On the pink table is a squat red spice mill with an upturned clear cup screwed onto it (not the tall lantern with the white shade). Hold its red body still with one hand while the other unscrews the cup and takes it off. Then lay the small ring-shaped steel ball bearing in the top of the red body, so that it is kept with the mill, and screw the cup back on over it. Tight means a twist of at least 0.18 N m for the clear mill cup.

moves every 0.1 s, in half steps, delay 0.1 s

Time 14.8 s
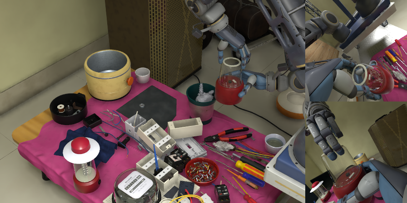C539 R555709523414514451451500587080t512488602i517585605m503584605r490583602e600634557 L554688525500600500406500535052t513489605i520423606m505428605r491464547e552589479

Rt500516503i500489503m500496501 Lt501482498i498508501m501510499
Lt500501500i500499500m500499500
Rt500517503i500486503m500494501r500496501 Lt501503500i500497500m500497500
Rt500518503i500483503m500494500 Lt501504499i500496500m500495500
Lt500518498i500492499m500486500r500501503
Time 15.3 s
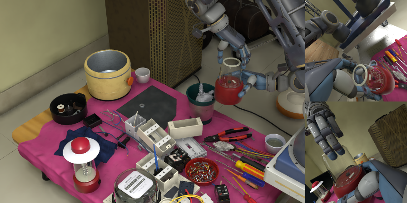C539 R555710523414514451451500587080t512489603i517588605m503585606r490584602e600634557 L554688525500600500406500535056t513492605i520421606m505426605r491464547e552589479

Rt502521503i500484503m500494500 Lt499521497i500493498m500488500r500501504
Rt502522503i500484503m500493500 Lt499513499i500494498m500493499r500501504
Rt502523503i500483503 Lt499502500r500501505
Li499500500m500501500
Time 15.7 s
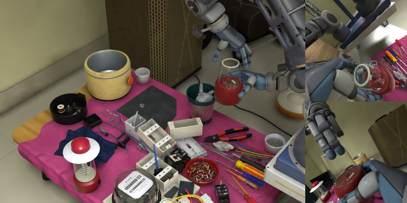C539 R554710523414514451451500587080t511489603i517587605m503585606r489584602e600634557 L554688525500600500406500535081t513511603i520413605m505414605r491465551e552589479

Rt502524502i500480503m501491500r501495501 L500498498t500496501i500503501r500501503
R502498500502500500500t502526502i500479503 L500500496t500498501i500503501
R502496502506500499500 L499500494r500500501
R500496504506500501500t501527502i500478503m500489500r500494501 L501502492
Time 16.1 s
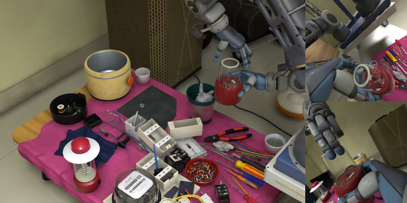C539 R555710523414514451451500587080t512490603i517587605m503585605r490585602e600634557 L554688525500600500406500535081t513507604i520414605m505415605r491467555e552589479

R500496504506500501500 L501502490
R500498504506500499500t501529502i500476503m500488500r500493501 L501502490
R500496504506500499500t501530502i500475503 L501502492
hold
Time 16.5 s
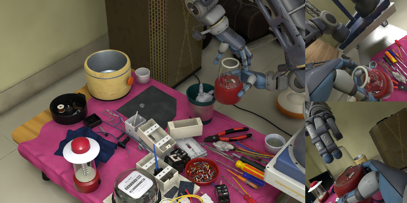C539 R555710524414516452451496587080t512490603i517587605m503585605r489585602e600633557 L554689523500600500406500535080t513507604i520414605m505415605r491466555e551589478

hold
L500498498
hold
hold
hold
R502496500
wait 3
L498500496t500497500i500502500m500501500
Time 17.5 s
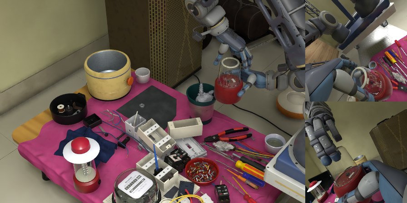C539 R555709524414517452451495587080t512490603i517587605m503585605r489585602e600633557 L554689523500600500406500535080t513507604i520414605m505415605r491466555e551589478

L495502494t500494502i500503501m500503501r500500499
L496500496t500496500i500504500m500505500r501500500
Rt500529502i499475503m501487501r501493501 L498500498t500496500i500504500
Lm500504499r500500501
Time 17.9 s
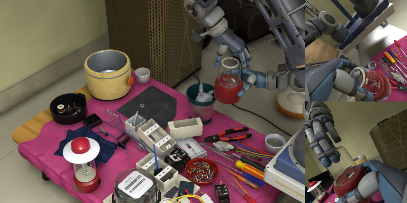C539 R555709524414517452451495587080t512490603i517587605m503585605r489585602e600633557 L553690522500600500406500535071t513502605i520418606m505418606r492466555e551589478

Lt500497500i500503500m500505500
Lt500497500i500504500m500505500
Lm501505500
Lt500497500i500503500m501505500
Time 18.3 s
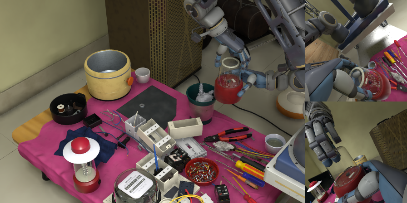C539 R555709524414517452451495587080t512490603i517586605m503585606r489585602e600633557 L553690522500600500406500535063t513499605i520423606m505424605r492466556e551589478

Li500503500m501500500
Lt500502500i500504500
Lm500499500
Lt500499500i500499500m500501500
Lt500491500i500502500m499504500r500500499
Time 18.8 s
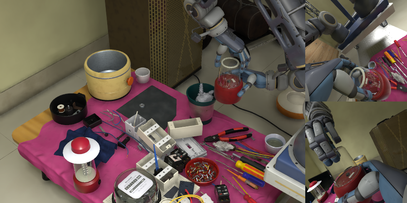C539 R555709524414517452451495587080t512490603i517587605m503585606r489585602e600633557 L553690522500600500406500535062t513500605i520426606m506424605r492466556e551589478

Lt500484500i499506500m499508499r500500497
Rt500528502i500475503r500492501 Lt501483500i499508500m500509499
Lm500509499
Lt501483499i499509500m500510499r500500498
Lr500500498
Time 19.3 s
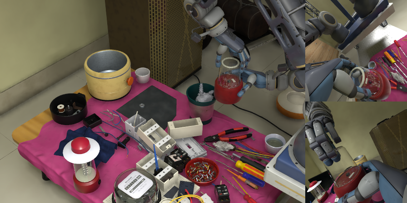C539 R555709524414517452451494587080t512490603i517586605m503585606r489584602e600633557 L553690522500600500406500535057t513496605i520427606m505426605r492466552e551589478

L502500500r500500498
hold
Lr500500498
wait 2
Rt500527502r501492501 Lt501473497i499513499m500514498r500499498
L500498498500498500500t502465493i499518498m500518496
L500498498500488500500t502464493
L500498500500476500500t502463492i499519498m500519496r500499499
